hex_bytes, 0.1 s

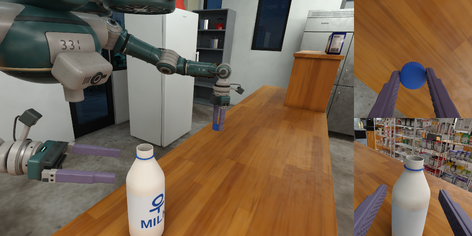R -126 244 360, 97 17 16, 16 0 -99, 80. L 184 332 798, 0 100 0, 30 0 -95, 39. Camera 1387, 1 36 93, 100 -3 0

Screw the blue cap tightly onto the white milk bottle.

7FE7FB83D8008008000007FF8007BC800800800962
